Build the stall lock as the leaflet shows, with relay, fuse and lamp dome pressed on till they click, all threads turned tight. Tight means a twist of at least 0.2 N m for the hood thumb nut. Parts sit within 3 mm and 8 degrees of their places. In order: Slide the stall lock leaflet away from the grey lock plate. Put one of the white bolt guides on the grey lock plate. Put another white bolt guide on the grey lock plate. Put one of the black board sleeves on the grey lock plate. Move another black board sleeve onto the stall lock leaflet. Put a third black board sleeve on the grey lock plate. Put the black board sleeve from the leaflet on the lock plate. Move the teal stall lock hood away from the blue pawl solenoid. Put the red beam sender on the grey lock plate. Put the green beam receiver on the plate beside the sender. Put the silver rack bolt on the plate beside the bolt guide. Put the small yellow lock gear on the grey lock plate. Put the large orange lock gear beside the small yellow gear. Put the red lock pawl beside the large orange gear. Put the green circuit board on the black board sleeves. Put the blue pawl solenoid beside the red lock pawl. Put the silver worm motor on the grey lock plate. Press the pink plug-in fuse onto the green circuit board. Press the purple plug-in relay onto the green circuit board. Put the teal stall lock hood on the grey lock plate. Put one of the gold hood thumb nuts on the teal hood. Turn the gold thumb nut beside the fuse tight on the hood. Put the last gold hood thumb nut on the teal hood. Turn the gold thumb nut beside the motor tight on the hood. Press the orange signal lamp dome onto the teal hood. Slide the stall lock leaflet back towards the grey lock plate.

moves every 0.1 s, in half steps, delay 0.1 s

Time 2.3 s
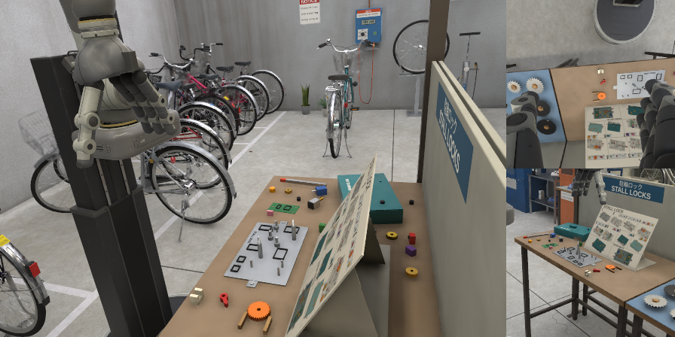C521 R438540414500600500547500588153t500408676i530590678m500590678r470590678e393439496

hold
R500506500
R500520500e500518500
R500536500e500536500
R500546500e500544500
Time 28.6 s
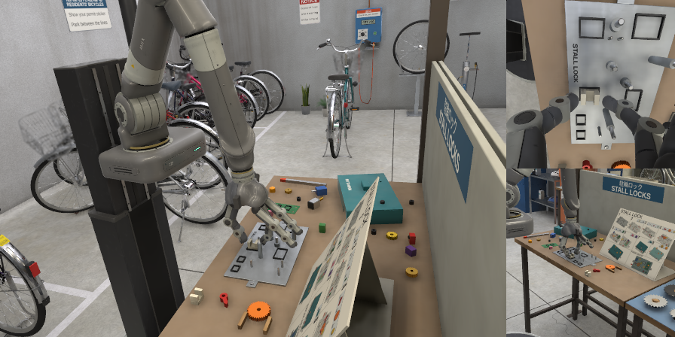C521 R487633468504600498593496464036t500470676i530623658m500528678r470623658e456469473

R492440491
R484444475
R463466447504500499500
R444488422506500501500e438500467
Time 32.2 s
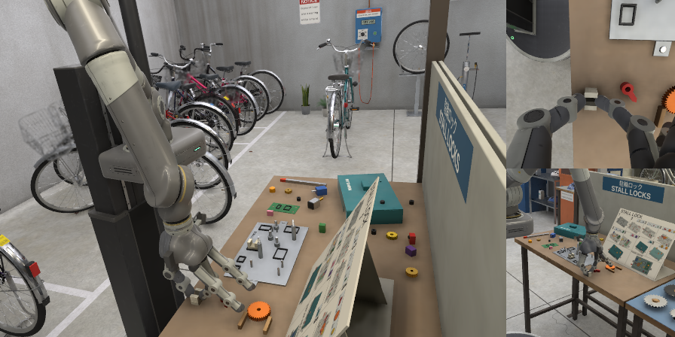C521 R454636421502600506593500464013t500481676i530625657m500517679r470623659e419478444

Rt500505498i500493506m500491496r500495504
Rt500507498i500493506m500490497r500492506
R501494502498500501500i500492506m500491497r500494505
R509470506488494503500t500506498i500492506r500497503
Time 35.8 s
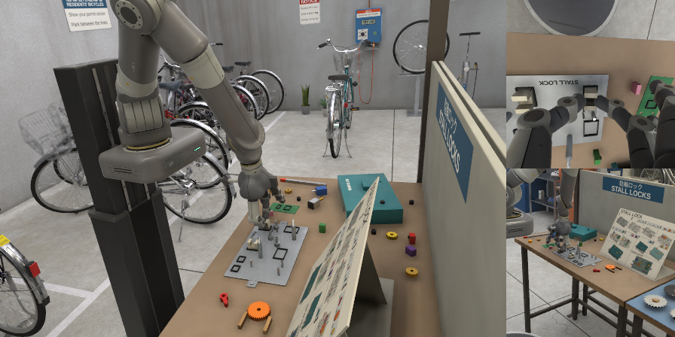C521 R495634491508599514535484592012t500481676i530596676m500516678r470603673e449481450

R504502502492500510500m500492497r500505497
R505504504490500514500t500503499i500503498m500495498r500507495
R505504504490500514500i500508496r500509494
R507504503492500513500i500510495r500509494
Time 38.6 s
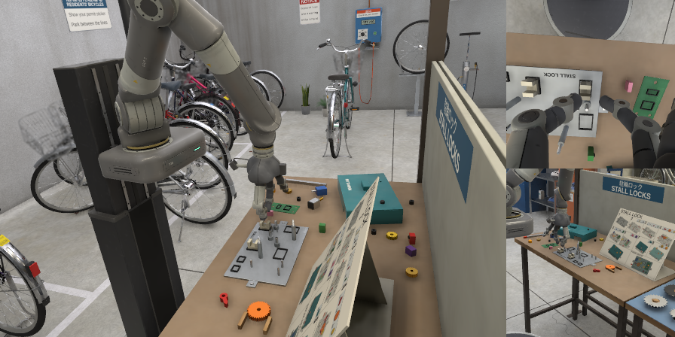C521 R499627496495600502531499595026t500475676i530623659m500523678r470623659e455478457

R573498601498462497500i500505496r500503497
R573498601499462496500i500505496
R573498601499462496500i500503497
R569502596499462496500
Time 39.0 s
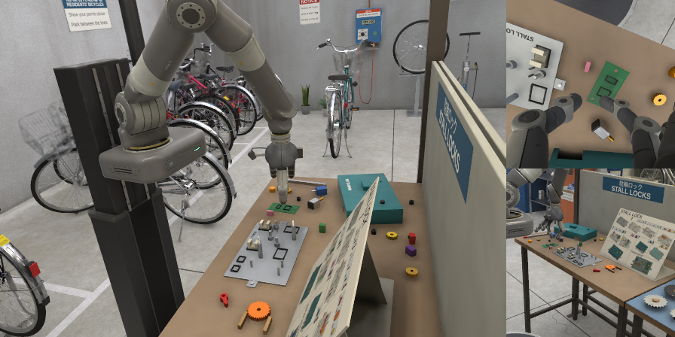C521 R514626517497600500503500600026t500475676i530625657m500523678r470622659e470483466

R563508590501466494500e562538541
R549518568502474496500i500503497
R525534534501486497500
R505536508
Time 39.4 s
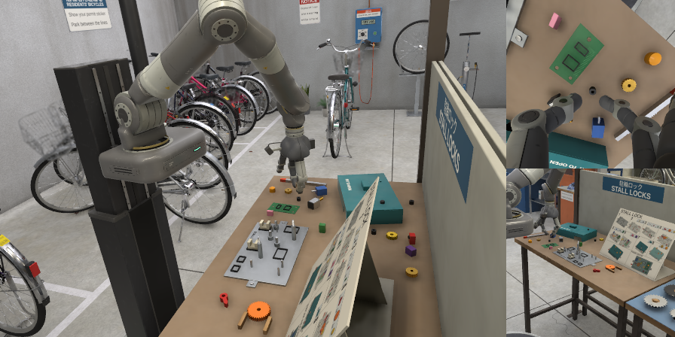C521 R526629535499600499480500598026t500475676i530622659m500523678r470622659e484491475

R500520500
R499504498
Ri500503497
hold
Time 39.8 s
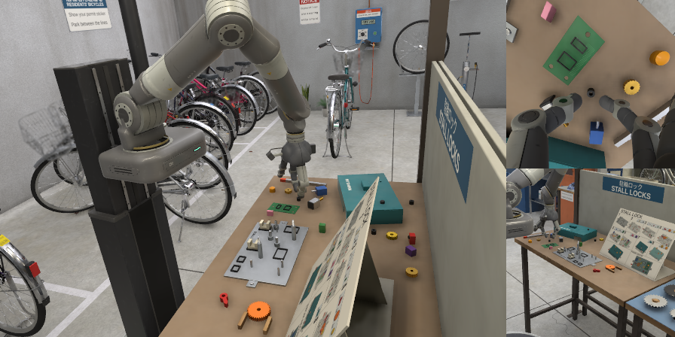C521 R527633535500600499480501598026t500475676i530623659m500523678r470622659e488494477

R498504501
R498516501
R498524501
R500526500
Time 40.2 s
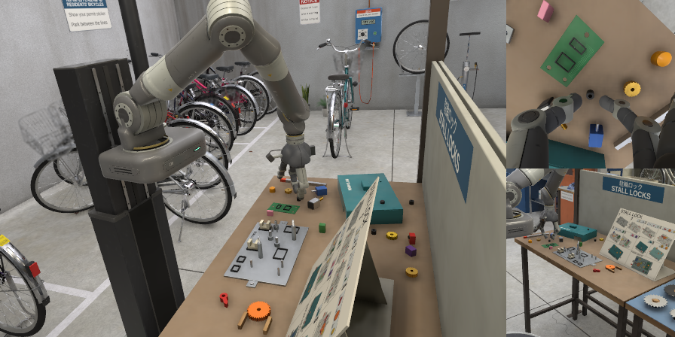C521 R526634535500600499480501598026t500475676i530622659m500523678r470622659e488495477

R500520500
hold
hold
hold
R499502498
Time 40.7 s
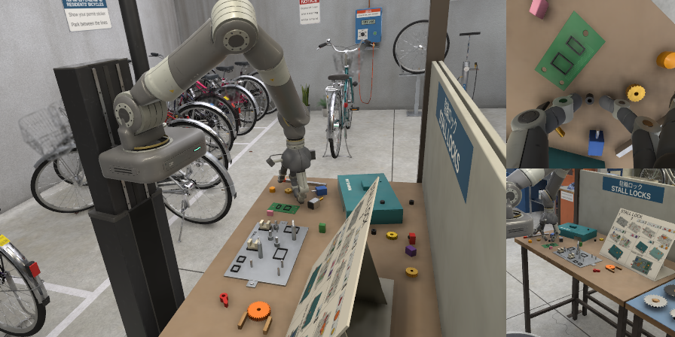C521 R526638535500600500480500598026t500475676i530622659m500523678r470622659e490498478

hold
R500502500
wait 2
Rt500505500i500502498m500495500r500502498
R500500500
Rm500495500
Rt500505500i500503497m500495500r500503497
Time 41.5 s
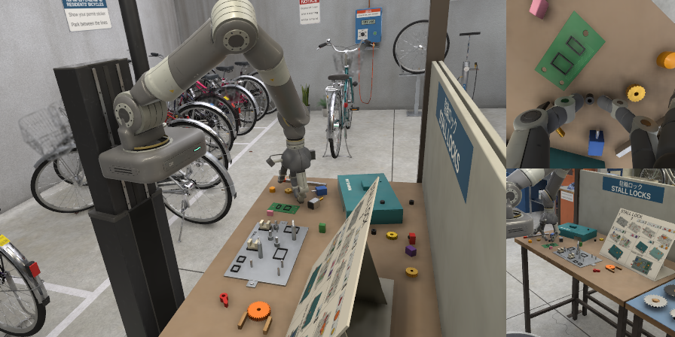C521 R526638535500600499480501598019t500478676i530621660m500520678r470621660e490498478

Rt500505500m500495500
Rt500505500m500495500
Rt500505500m500495500
R498496497t500501499i500503497m500497498r500503497
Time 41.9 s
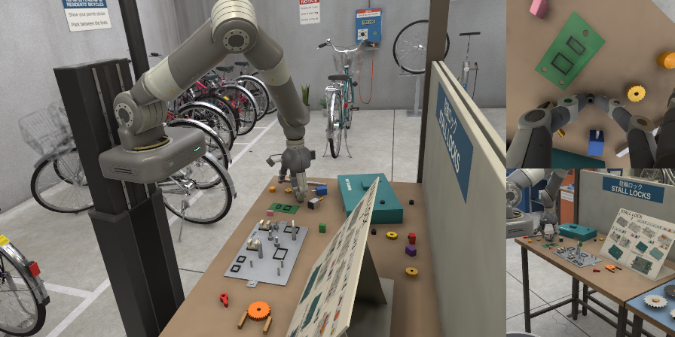C521 R526638535500600499480501598011t500482676i530621661m500516679r470621661e490497478

R492484481501496502500t500501499i500501499m500497498r500501499
R484468460501492502500
R470460431501492502500i500501499r500500499e446464449
R458460410498500501500e431456445
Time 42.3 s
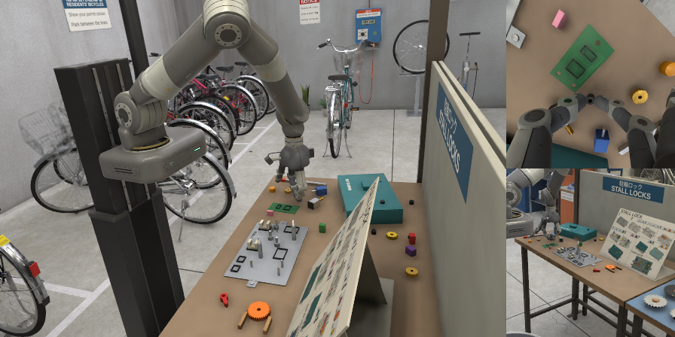C521 R524634529500600500476500597011t500481676i530619662m500515678r470619662e486494475

R455462401493530497500i500501499r500501499
R453466402488564493500
R450474408487586494500
R447482408488594496500e441454505
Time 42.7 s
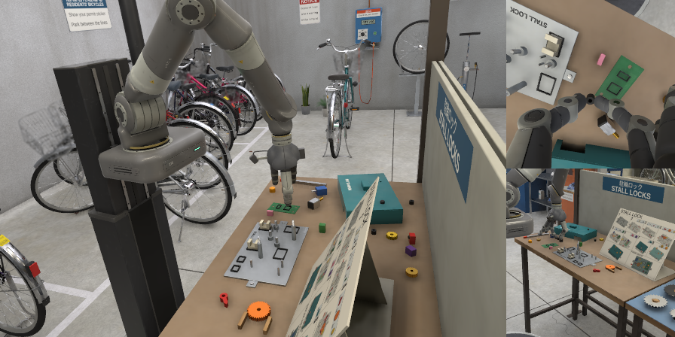C521 R514626508502600494508506600011t500481676i530617664m500515678r470615665e470482467

R450484401493590497500
R453482395497584499500
R459476389501572497500
R463474388504560495500
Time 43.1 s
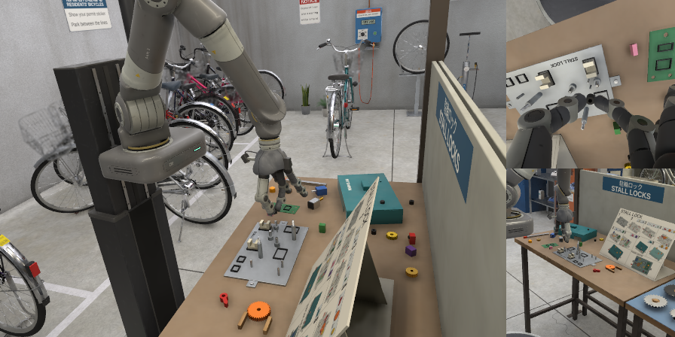C521 R503622485498600490568508573011t500481676i530616664m500515678r470616665e456473466

R460476390506554494500e419482474
R455480391506554494500e423486476
R444490396504556495500e429492482
R439504406505554497500
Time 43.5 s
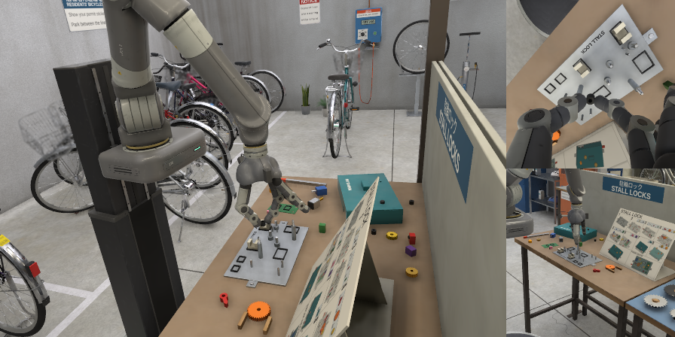C521 R494617461500600495593502537011t500481676i530616664m500515678r470616665e438468461

R454530430506536498500
R475556454506516501500
R495562477504502502500
R504552495501496502500
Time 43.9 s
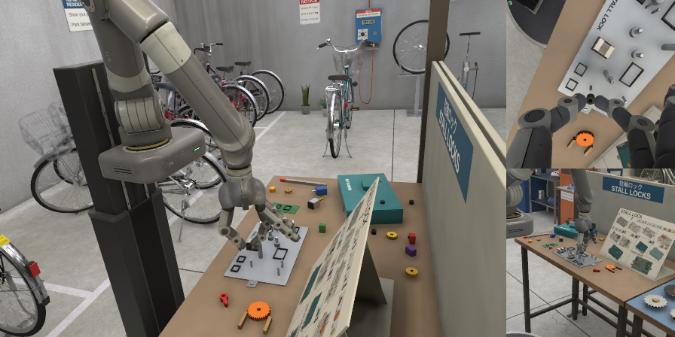C521 R485625447500600500599500515011t500481676i530616664m500515678r470616665e430472453

R503528501
R501508502499498498500
R500498500499498498500
R500498500
